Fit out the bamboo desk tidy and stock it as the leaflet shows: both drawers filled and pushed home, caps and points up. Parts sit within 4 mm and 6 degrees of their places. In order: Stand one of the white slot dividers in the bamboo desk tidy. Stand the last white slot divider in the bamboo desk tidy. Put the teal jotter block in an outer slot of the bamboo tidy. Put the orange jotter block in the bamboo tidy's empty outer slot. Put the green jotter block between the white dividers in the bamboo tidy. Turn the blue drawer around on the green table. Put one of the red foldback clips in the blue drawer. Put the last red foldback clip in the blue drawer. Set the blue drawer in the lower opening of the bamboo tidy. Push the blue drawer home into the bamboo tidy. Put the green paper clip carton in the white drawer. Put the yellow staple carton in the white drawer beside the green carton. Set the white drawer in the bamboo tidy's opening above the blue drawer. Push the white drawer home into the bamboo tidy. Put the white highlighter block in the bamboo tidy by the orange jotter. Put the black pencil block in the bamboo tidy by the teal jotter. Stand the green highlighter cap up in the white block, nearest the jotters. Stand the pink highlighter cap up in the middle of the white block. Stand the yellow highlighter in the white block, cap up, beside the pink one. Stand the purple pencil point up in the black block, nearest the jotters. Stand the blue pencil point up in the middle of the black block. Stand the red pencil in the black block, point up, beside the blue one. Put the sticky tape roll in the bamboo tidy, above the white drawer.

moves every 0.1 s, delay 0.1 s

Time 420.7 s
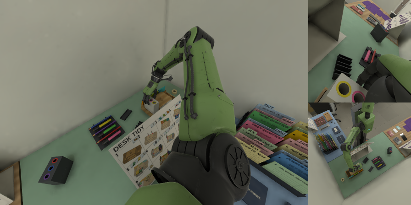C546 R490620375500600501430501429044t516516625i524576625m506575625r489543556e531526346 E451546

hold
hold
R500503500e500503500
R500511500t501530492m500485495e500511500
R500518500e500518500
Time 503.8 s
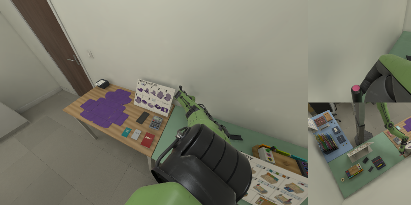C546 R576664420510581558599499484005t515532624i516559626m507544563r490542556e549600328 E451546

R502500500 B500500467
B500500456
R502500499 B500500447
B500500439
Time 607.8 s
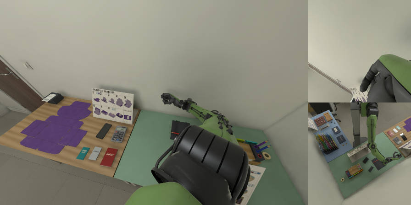C546 R509632388404496474474497597010t517529606i518565608m506543574r490540566e567600315 E451546

R498552506500517474500
R504557501500517470500
R510556496500515468500
R517554490499514466500
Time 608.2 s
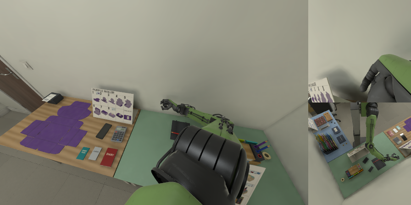C546 R509654391405530496496502600010t517529606i518565608m506543574r490540566e571601310 E451546

R524551483498512466500
R530545477497510466500
R533539472496509465500
R536532467495507466500
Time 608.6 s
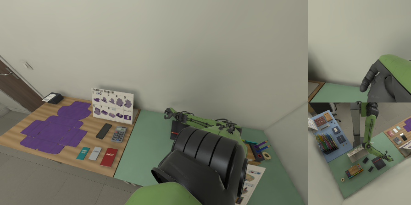C546 R520678384432573510515501599010t517529606i518565608m506543574r490540566e577600304 E451546

R539525462493506467500
R541518459493505468500
R540512458492504470500
R532507466493502477500
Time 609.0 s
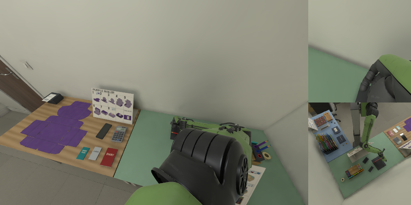C546 R538690369477597507524499597010t517529606i518565608m506543574r490540566e582599298 E451546

R521503477495501485500
R510502488497501492500
hold
hold
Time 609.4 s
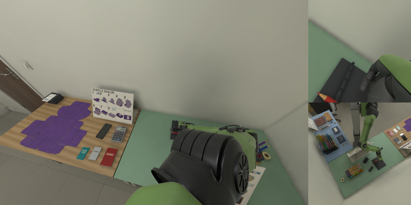C546 R549692358502600500527500596010t517529606i518565608m506543574r490540566e584598295 E451546

hold
hold
hold
hold
R499500500
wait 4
R500500501
hold
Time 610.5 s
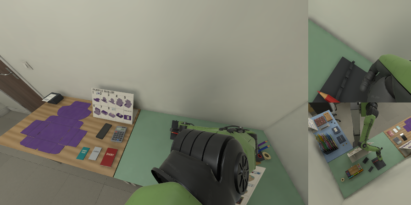C546 R549693358502600499527500596010t517529606i518565608m506543574r490540566e584598294 E451546

hold
hold
R500502500
R500508500e500508500
R500516500e500516500
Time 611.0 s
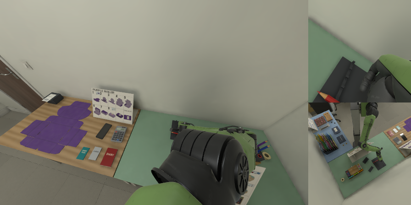C546 R549693358502600499527500596010t517529606i518565608m506543574r490540566e584598294 E451546

R500523499e499523499
R500525500e498525498
R499523500e499523499
R499521500e500521500
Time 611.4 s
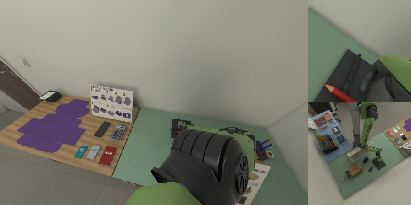C546 R549694358502600499527500596010t517529606i518565608m506543574r490540566e583598294 E451546

R500517499e503517502
R500509499e504509503
Re502502502
hold
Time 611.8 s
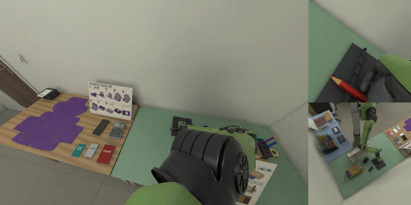C546 R549692358502600499527500596010t517529606i518565608m506543574r490540566e584598294 E451546

hold
hold
Rt500501500i500499500
Rt500505500i500495500
hold
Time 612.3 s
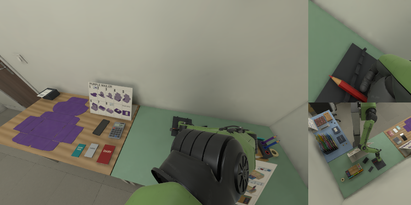C546 R549693358502600499527500596009t517529606i518564608m506543574r490540566e584598294 E451546

R500500500i500495500
Ri501495500
Rt500501500i501495500
Rt500502500i501495500
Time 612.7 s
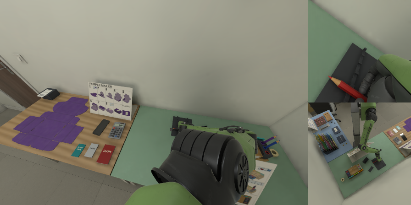C546 R549693358502600499527500596001t517534606i518558608m506543574r490540566e584598294 E451546

Rt500499500i500499499
Rt500502498i500497497m500500498r500500498
Rm500500497r500500497
Rt501504498i501496498m500500497
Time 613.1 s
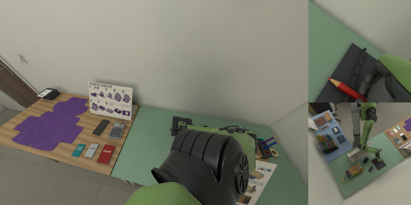C546 R549693358502600499527500596000t517534606i519556607m507543573r490540565e584598294 E451546

Rm500500497r500500497
Rm500500497r500500497
Ri500497499m500500497
R500497500m500500497r500500497
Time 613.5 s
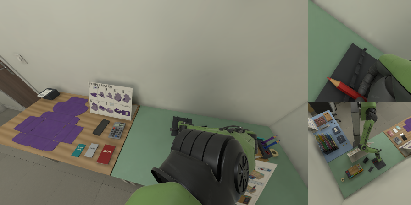C546 R549693358502600499527500596000t518535605i519555607m507543569r490541561e584598295 E451546

R500491500e500491501
R499484501t500504499m500500497r500501498e499484500
R499482500e499482499
R500486500e500486500
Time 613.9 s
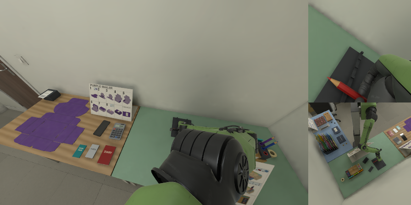C546 R549693358502600500527500596000t518535606i519555608m507544566r490541559e584599294 E451546

R500494500500500500500i501496499m500501499r500501499
hold
hold
hold
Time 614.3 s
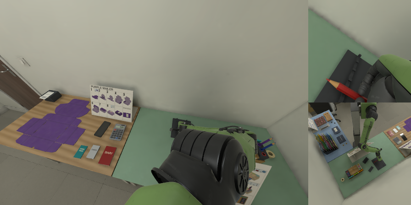C546 R549693358502600499527500596000t517535606i519555608m507544564r490542558e584598294 E451546

R499499501501500501500
R492497508502499505500
R484495517504498510500
R475491527506497517500
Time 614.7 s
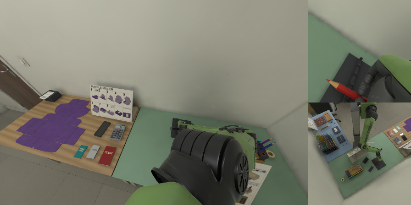C546 R546692361496600501526499597000t517535606i519555609m507544564r490542557e584598295 E451546

R467486533507495523500
R464481534506494525500
R465476533505494526500
R466471530504493527500
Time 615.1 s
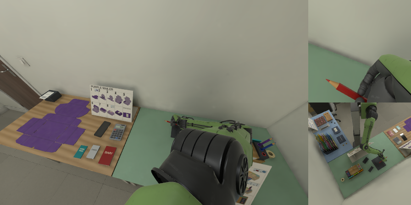C546 R531685374463592509519499598000t517535606i519555609m507544564r490542557e582597300 E451546

R467467527504491526500
R468462524503490526500
R471459520501490526500
R475456514499489526500
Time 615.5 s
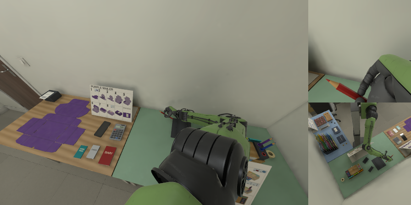C546 R515669385429570505506499600000t517535606i519555609m507544564r490542557e579594307 E451546

R479453510499487525500
R483451506498486524500
R488451502497485523500
R493450498497484522500
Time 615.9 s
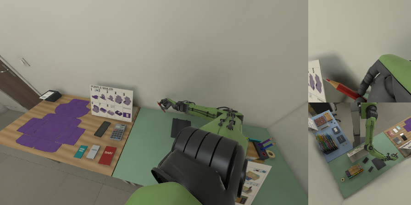C546 R506647389409540487486501599000t517535606i519555609m507544564r490542557e577591313 E451546

R497449494496483521500
R502448491495481519500
R506451488495481517500
R507462489496485512500
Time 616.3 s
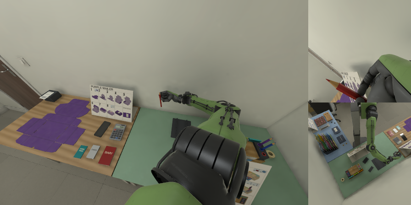C546 R505626386408514464464500593000t517535606i519555609m507544564r490542557e574587319 E451546

R505475492498490508500
R503488495499494504500
R501496497
hold
